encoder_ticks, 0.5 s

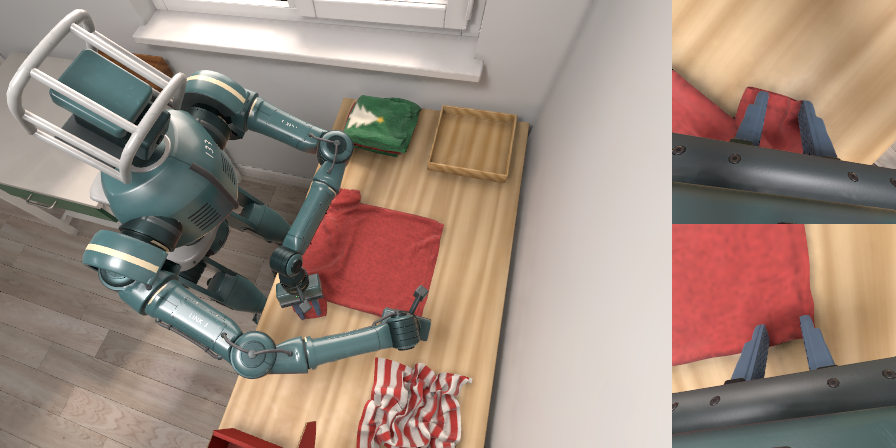R joints 76 18 -89 48 -80 69 -64, 604 -102 20, 0 33 -94, 100 0 0, 34. L joints 72 -1 -99 97 -124 67 43, 350 -157 23, 19 -32 -93, -87 -49 -1, 34. Torso joints 359. Base. Camera 627 -311 1045, -25 37 -89, 94 29 -14
2911,2249,1030,2591,1141,2834,1319,34,2869,2042,920,3152,633,2815,2540,34,359,0,0,2048

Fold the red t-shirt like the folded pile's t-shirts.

2902,2240,1030,2571,1141,2829,1307,34,2859,2042,912,3142,626,2805,2536,34,358,0,0,2048
